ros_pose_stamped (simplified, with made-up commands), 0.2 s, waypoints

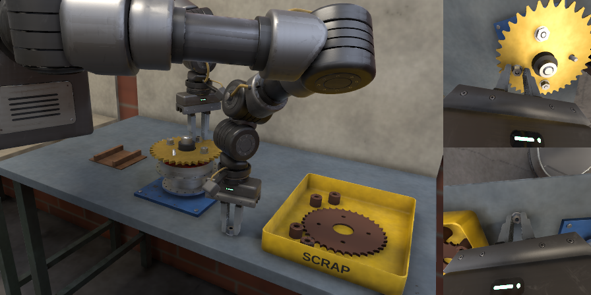R 383 -262 16, 0 0 -100, -54 84 1, 16. L 457 -16 143, 0 0 -100, -100 7 0, 26. Base. Camera -54 -786 471, 57 74 -36, 80 -60 3
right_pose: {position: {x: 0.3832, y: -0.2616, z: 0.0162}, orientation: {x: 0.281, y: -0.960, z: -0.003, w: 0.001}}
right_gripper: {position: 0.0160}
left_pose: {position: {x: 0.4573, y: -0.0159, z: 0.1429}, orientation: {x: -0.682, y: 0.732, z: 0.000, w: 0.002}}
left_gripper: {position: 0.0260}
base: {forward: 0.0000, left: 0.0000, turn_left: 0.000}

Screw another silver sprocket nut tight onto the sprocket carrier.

right_pose: {position: {x: 0.3832, y: -0.2616, z: 0.0160}, orientation: {x: 0.278, y: -0.961, z: 0.000, w: 0.002}}
right_gripper: {position: 0.0002}
left_pose: {position: {x: 0.4570, y: -0.0159, z: 0.1425}, orientation: {x: -0.844, y: 0.536, z: 0.001, w: 0.002}}
base: {forward: -0.0002, left: 0.0000, turn_left: 0.000}
